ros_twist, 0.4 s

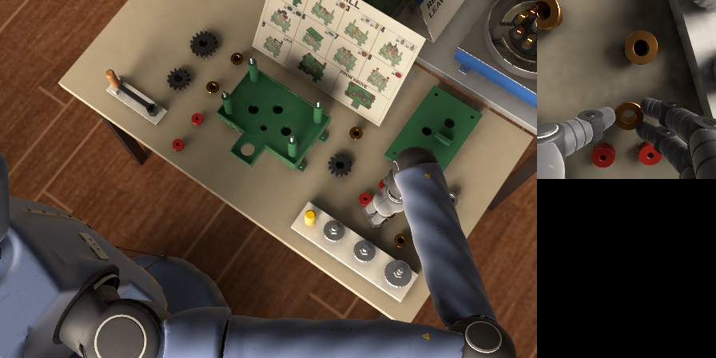R 656 -443 792, 0 0 -100, -90 44 0, 26, tips 0 -25 176, 15 25 178, -15 23 178. Base. Camera 196 -504 2509, 19 20 -96, 59 -81 -5

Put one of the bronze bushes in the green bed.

twist: {linear: {x: 0.008, y: 0.049, z: 0.161}, angular: {x: 0.00, y: 0.00, z: 0.00}}
gripper: {position: 0.012}
thumb: {thumb_x: 0.000, thumb_y: 0.000, thumb_z: 0.000}
index: {index_x: 0.000, index_y: 0.000, index_z: 0.000}
middle: {middle_x: 0.000, middle_y: 0.000, middle_z: 0.000}
cmd_vel: {linear: {x: 0.000, y: 0.000}, angular: {z: 0.000}}
